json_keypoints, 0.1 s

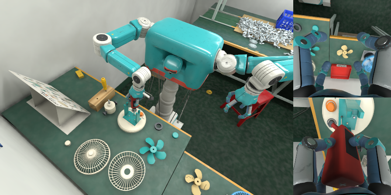R 400 -63 203, 1 -16 -99, 73 -67 12, 35, tips 0 -24 121, 25 0 122, 0 25 122, -24 0 121. L 262 397 367, -1 0 -100, -79 61 0, 72, tips 0 42 123, 43 0 123, 0 -43 123, -43 0 123. Base. Camera 833 255 901, -55 -31 -78, -57 82 8
{"right": {"points": [399.0, -43.5, 321.4, 380.3, -44.7, 199.7, 420.7, -81.6, 206.3], "thumb": [0.0, -23.9, 121.3], "index": [24.6, 0.0, 121.8], "middle": [0.0, 24.7, 121.8], "ring": [-24.1, 0.0, 121.3]}, "left": {"points": [262.6, 397.2, 487.4, 225.5, 424.8, 367.5, 297.9, 368.8, 367.2], "thumb": [0.0, 42.3, 123.0], "index": [42.6, 0.0, 123.1], "middle": [0.0, -42.6, 123.1], "ring": [-42.6, 0.0, 123.1]}, "base": [0.0, 0.0, 0.000]}

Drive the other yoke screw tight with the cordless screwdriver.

{"right": {"points": [399.1, -44.5, 316.4, 385.3, -50.6, 195.6, 415.1, -77.8, 200.5], "thumb": [0.0, 5.9, 101.6], "index": [-17.4, -2.0, 88.8], "middle": [2.0, -16.3, 91.8], "ring": [14.9, -2.0, 92.4]}, "left": {"points": [263.5, 397.1, 487.3, 226.3, 424.6, 367.5, 298.5, 368.7, 367.0], "thumb": [0.0, 42.6, 123.0], "index": [42.2, 0.0, 123.4], "middle": [0.0, -42.2, 123.4], "ring": [-42.2, 0.0, 123.4]}}
